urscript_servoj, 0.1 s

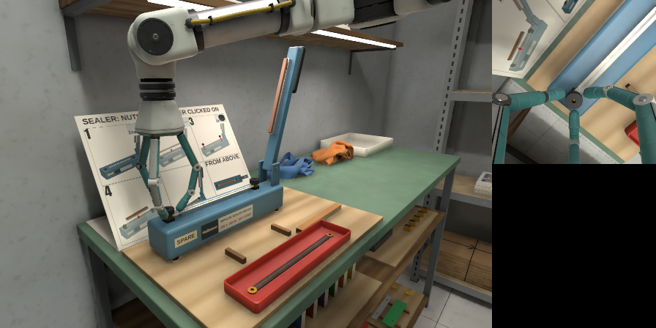R joints 92 25 -104 84 93 -77 -130, 653 -93 105, -1 0 -100, -99 -16 1, 30, tips 0 -21 199, 19 11 199, -18 11 199. Torso joints 409. Camera 198 204 342, 63 -73 -28, -76 -65 0
servoj([1.6043, 0.4324, -1.8127, 1.4660, 1.6145, -1.3447, -2.2722])
rq_move(212)
set_thumb([0.000, -0.021, 0.199])
set_index([0.019, 0.011, 0.199])
set_middle([-0.018, 0.011, 0.199])
set_torso([0.409])

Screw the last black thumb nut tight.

servoj([1.6034, 0.4315, -1.8119, 1.4648, 1.6139, -1.3448, -2.2819])
